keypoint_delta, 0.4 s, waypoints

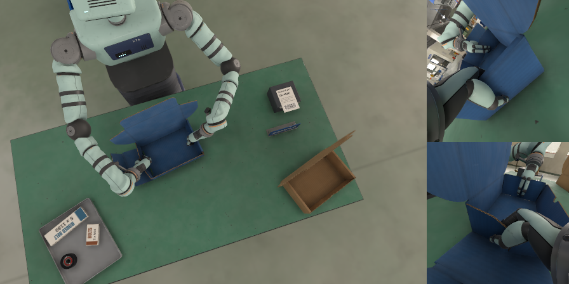R -321 1231 237, -27 82 51, 91 5 41, 0, tips 12 33 104, 18 42 105, 4 42 104. L -83 1229 319, -4 100 -2, 88 4 47, 14, tips 15 -26 104, 22 -52 104, 4 -53 103. Base. Camera 1259, 0 97 25, 100 0 0

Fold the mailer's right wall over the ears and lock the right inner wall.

R500506500493496501501497505t505537476i497476486m500487492 L511501505467498483491496496t502466481i495520491m500509497 B500500500
